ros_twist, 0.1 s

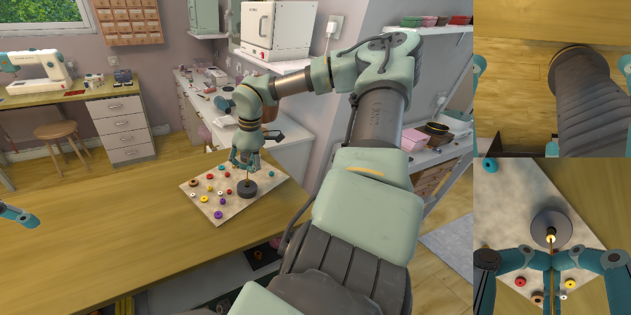R 332 -532 110, 0 0 -100, -4 100 0, 0, tips 0 -9 132, 7 4 132, -7 4 133. L 452 8 262, 0 0 -100, 0 -100 0, 142, tips 0 82 147, 71 -41 147, -71 -41 147. Head -57 36. Camera 73 -76 535, 44 -68 -59, -83 -55 0

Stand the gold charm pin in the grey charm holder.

right_twist: {linear: {x: -0.003, y: -0.003, z: -0.011}, angular: {x: 0.00, y: 0.00, z: 0.00}}
right_gripper: {position: 0.000}
right_thumb: {thumb_x: 0.000, thumb_y: 0.000, thumb_z: 0.000}
right_index: {index_x: 0.000, index_y: 0.000, index_z: 0.000}
right_middle: {middle_x: 0.000, middle_y: 0.000, middle_z: 0.000}
left_twist: {linear: {x: 0.000, y: 0.000, z: 0.000}, angular: {x: 0.00, y: 0.00, z: 0.00}}
left_gripper: {position: 0.142}
left_thumb: {thumb_x: 0.000, thumb_y: 0.000, thumb_z: 0.000}
left_index: {index_x: 0.000, index_y: 0.000, index_z: 0.000}
left_middle: {middle_x: 0.000, middle_y: 0.000, middle_z: 0.000}
head: {pan: 0.00, tilt: 0.00}
